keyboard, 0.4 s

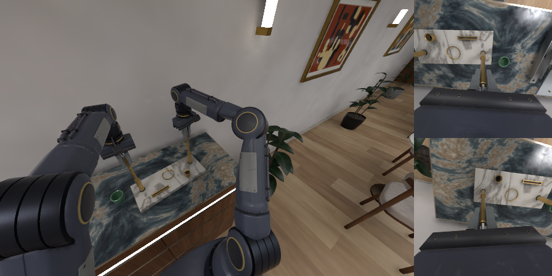R -103 449 548, 0 100 0, -65 0 -76, 12. L -332 449 371, 0 100 0, -83 0 -56, 12. Base. Camera 687, 0 65 76, 100 0 0

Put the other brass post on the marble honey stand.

R> r1 e48 x12 L> d2 w1 e47 x12
